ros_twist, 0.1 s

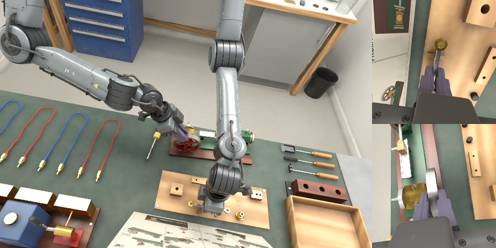R 342 133 120, 9 59 -80, 99 -16 0, 16. L 568 199 46, 2 -1 -100, -97 23 -2, 7. Base. Camera 777 13 768, -59 16 -79, 10 99 13

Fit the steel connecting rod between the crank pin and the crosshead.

right_twist: {linear: {x: 0.000, y: 0.000, z: 0.000}, angular: {x: 0.00, y: 0.00, z: 0.00}}
right_gripper: {position: 0.006}
left_twist: {linear: {x: -0.055, y: 0.007, z: 0.190}, angular: {x: -0.10, y: -0.41, z: 0.05}}
left_gripper: {position: 0.000}
cmd_vel: {linear: {x: 0.000, y: 0.000}, angular: {z: 0.00}}
